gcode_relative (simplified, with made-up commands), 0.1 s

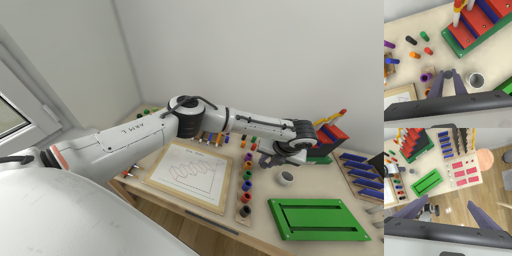R 329 -419 1107, 17 -4 -98, -26 -97 0, 128. L 557 -95 790, 30 0 -96, 1 -100 0, 26. Base. Head 29 43. Camera 143 40 1276, 64 35 -68, 48 -88 0

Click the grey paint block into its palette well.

T2 G91 G1 X0.7 Y12.2 Z13.9 A0.0 B0.0 C0.0 S0.0
